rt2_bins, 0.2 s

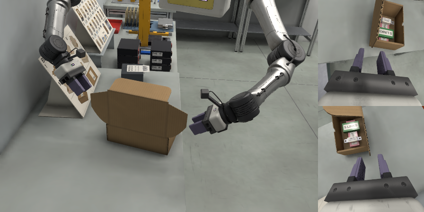R 627 -214 210, 8 70 -71, 99 1 13, 35. L 602 206 164, 6 -79 -61, -100 -8 0, 35. Base. Camera 1438 373 762, -80 -29 -53, -37 93 5

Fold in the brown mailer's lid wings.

0 130 125 101 148 147 138 160 128 128 128 128 128 128 159 128 128 128
